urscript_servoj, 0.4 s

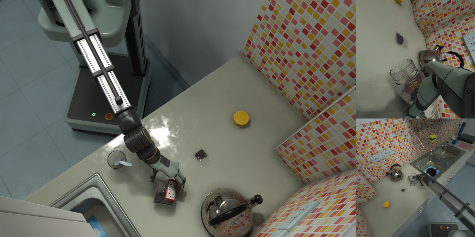R joints -36 83 124 124 20 -40 -73, 663 489 901, 51 -2 -86, 3 100 0, 94, tips 15 -6 124, 21 105 125, 4 101 125, -13 98 121. Torso joints 651. Camera 838 521 2004, -36 -2 -93, -13 99 3
servoj([-0.6330, 1.4515, 0.124, 0.124, 0.3544, -0.6919, -1.2784])
rq_move(5)
set_thumb([0.015, -0.006, 0.124])
set_index([0.021, 0.105, 0.125])
set_middle([0.004, 0.101, 0.125])
set_ring([-0.013, 0.098, 0.121])
set_torso([0.651])

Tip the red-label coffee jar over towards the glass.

rq_move(0)
set_thumb([0.015, -0.012, 0.123])
set_index([0.021, 0.108, 0.124])
set_middle([0.004, 0.106, 0.125])
set_ring([-0.013, 0.106, 0.121])
